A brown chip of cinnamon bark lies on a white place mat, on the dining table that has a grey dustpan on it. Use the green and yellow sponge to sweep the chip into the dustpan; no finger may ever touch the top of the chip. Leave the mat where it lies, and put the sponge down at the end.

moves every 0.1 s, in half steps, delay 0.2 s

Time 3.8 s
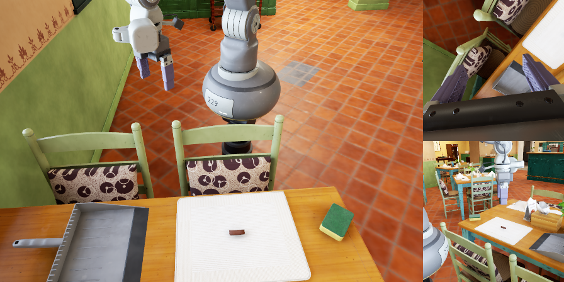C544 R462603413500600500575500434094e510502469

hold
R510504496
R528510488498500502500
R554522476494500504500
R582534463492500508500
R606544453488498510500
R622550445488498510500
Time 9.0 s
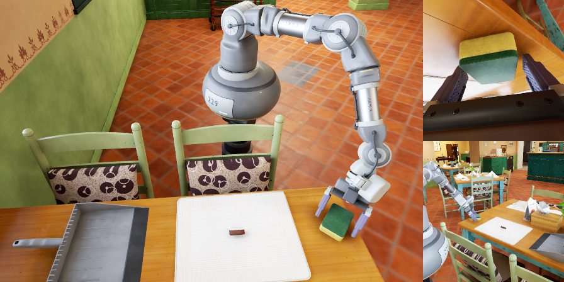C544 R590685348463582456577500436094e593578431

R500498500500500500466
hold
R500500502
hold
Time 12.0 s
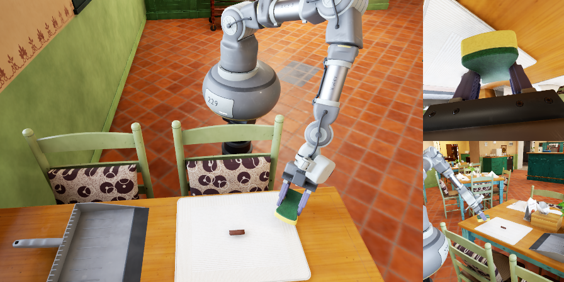C544 R549674356471584454585500447047e582556428

R404520521504492498500
R432522514
R460516508
R480510506500498500500
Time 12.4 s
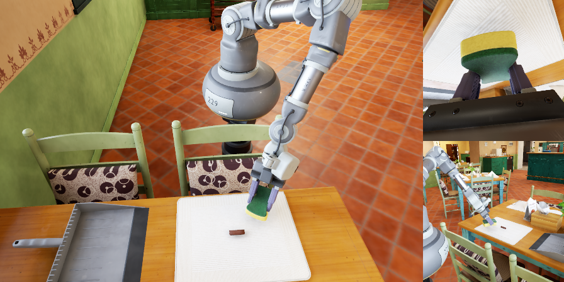C544 R531676359475585454588500452047e577558424

hold
hold
hold
hold
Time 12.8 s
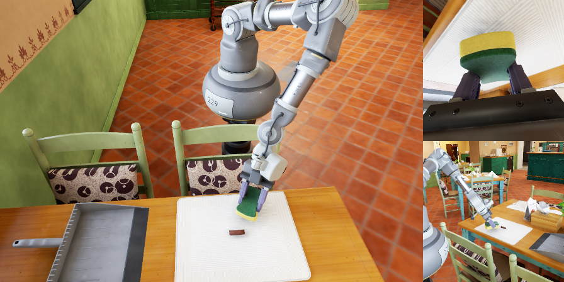C544 R528678360476586454588500453047e577560423

R492514490
R486526480
R476528464
R474522456500502500500
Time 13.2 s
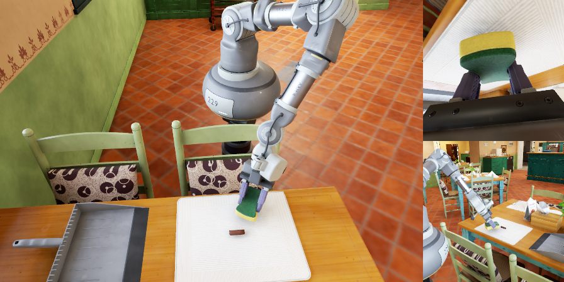C544 R527680359475586454588500453047e576561422

R478510454500512500500
R484504458500522500500
R488500460500532500500
R488498462500538500500
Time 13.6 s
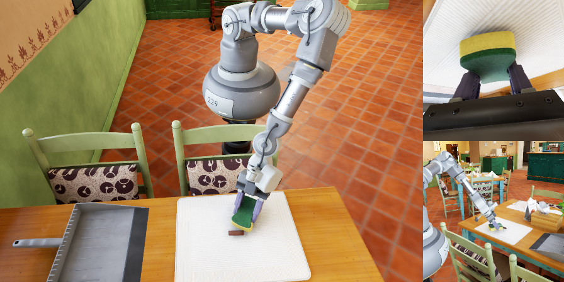C544 R523683352473586456586500449047e569563417

R486498460498546500500
R484498458498550500500
R480498458500552500500
R476500460500552500500
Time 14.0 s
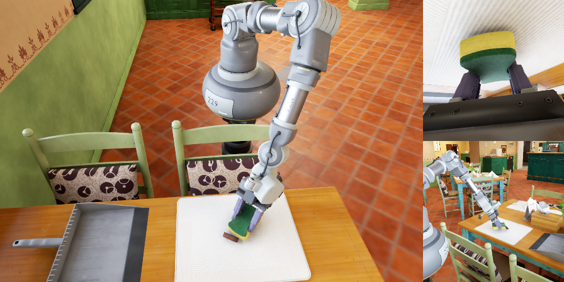C544 R521683346464585463572500431047e562563413

R472500462500552498500e448532472
R470498464498552498500e450538472
R468498466498552500500
R464498468500552500500
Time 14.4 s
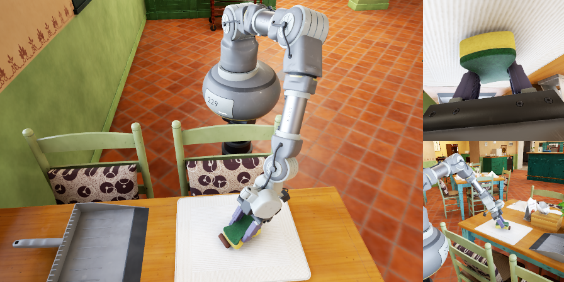C544 R517683340455586474550500413047e554568409

R462498470500552500500
R460498474500552500500
R454500478500550500500
R444500484500548500500
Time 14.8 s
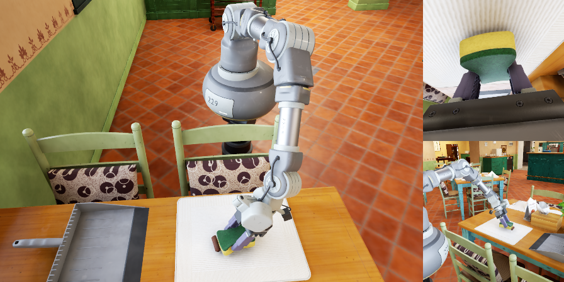C544 R511682335449586490520500402047e547576405

R416500493498534500500
R386500503
R364498511
R354500513500502500500
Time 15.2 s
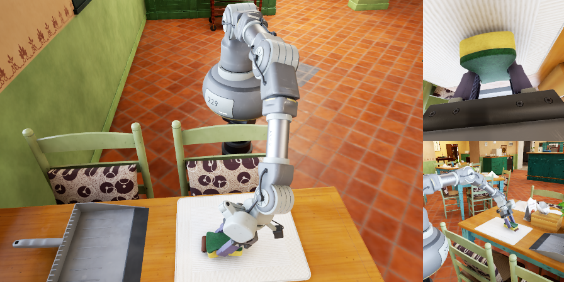C544 R500683333448586498503500400047e538584403

R356500513
R362504515
R374504513
R388502513
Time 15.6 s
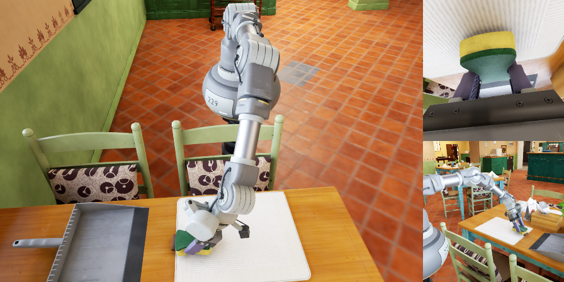C544 R478683335449586499502500400047e526584402

R402498509
R410496509
R414492509
R414490509
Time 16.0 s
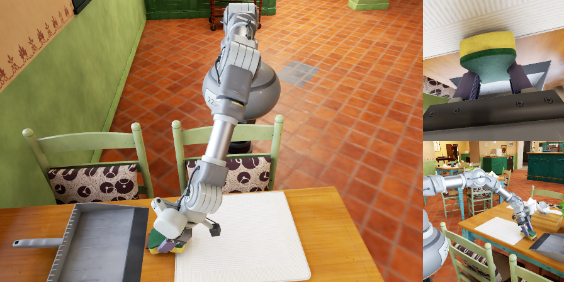C544 R462683336449586499502500400047e516586403

R412492509
R410494509
R418498509
R434500506
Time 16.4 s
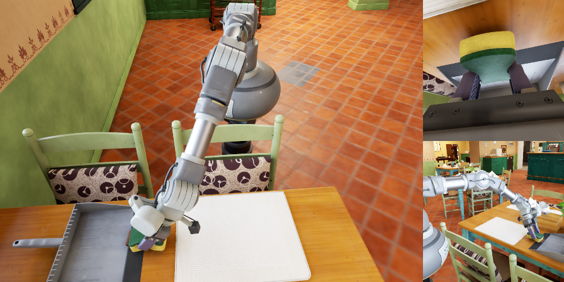C544 R448682338449586499502500400047e507588404

R458500504
hold
hold
hold
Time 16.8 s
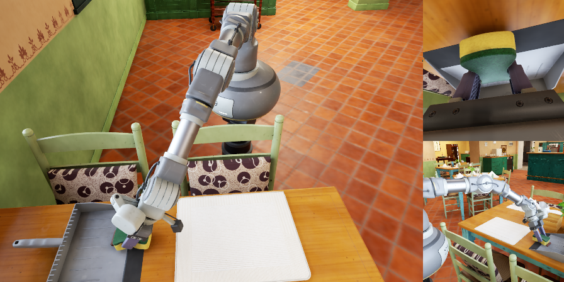C544 R440682339449586499502500400047e502591406

hold
hold
R516488500
R534474500500498500500
R558452502500492502500
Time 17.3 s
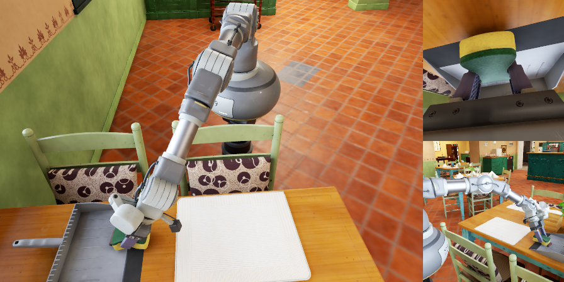C544 R440682339448586499502500400047e502590406

R578438503500482502500
R604444503500472502500
R626462503500464502500
R644482505502458502500
